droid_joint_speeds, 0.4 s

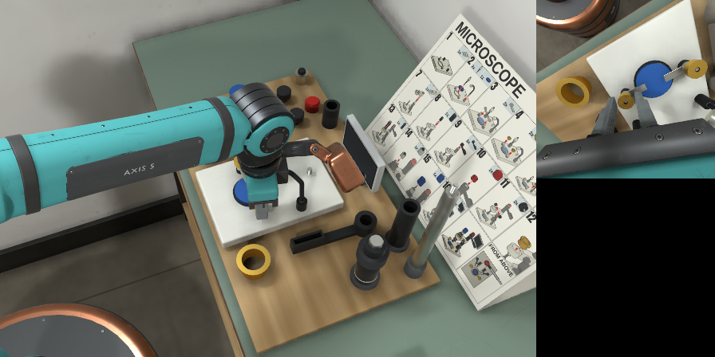R joints -24 -6 113 0 73 25, 540 214 72, -1 0 -100, 2 100 0, 31. Camera 488 -284 864, 8 57 -82, 99 -14 -1

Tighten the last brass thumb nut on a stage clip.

[0.00, 0.00, 0.00, 0.00, 0.00, -0.89, 0.85]
